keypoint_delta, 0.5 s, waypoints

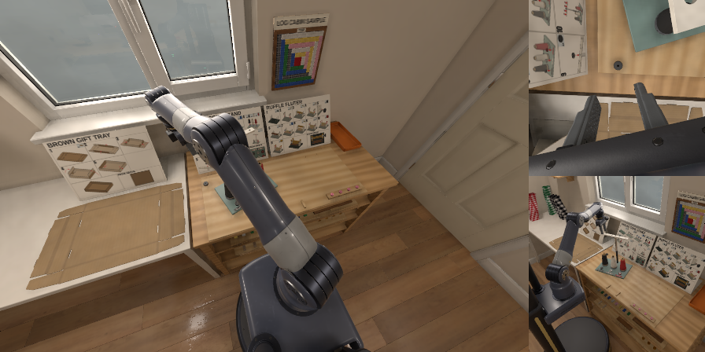R -308 508 556, 9 99 7, 60 1 -80, 42. Base. Camera 1533, 0 78 63, 100 0 0

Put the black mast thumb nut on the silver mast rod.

R493689500503500504503501504 B500500500
